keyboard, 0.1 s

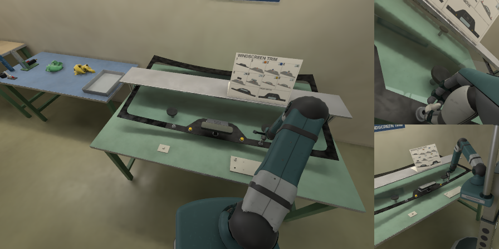R 497 825 558, -1 100 0, 57 1 82, 10, tips 15 34 124, 24 59 125, 6 59 125. Base. Camera 1750, 0 77 64, 100 0 0

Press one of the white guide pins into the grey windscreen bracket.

> d1 x10 thumb 0 -3 2 middle 0 1 1
